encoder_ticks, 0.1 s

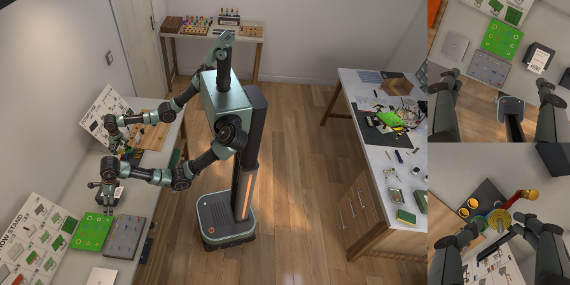R joints 45 -3 51 -2 -95 -27, 645 -207 155, 3 1 -100, 88 48 3, 49, tips 0 -34 146, 12 33 146, -12 32 146. L joints 44 0 84 0 -111 90, 655 238 323, 29 0 -96, 0 -100 0, 126, tips 0 75 145, 12 -74 147, -12 -74 147. Torso joints 891. Base. Camera 324 923 1384, -16 -64 -75, -97 24 0
2561,2013,2633,2027,970,1741,49,0,-34,146,12,33,146,-12,32,146,2547,2048,3005,2048,789,3073,126,0,75,145,12,-74,147,-12,-74,147,891,0,0,2048

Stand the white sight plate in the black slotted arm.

2557,2016,2698,2028,905,1783,50,0,-35,146,12,32,146,-12,32,146,2546,2048,3005,2048,789,3073,126,0,75,145,12,-74,147,-12,-74,147,891,0,0,2048
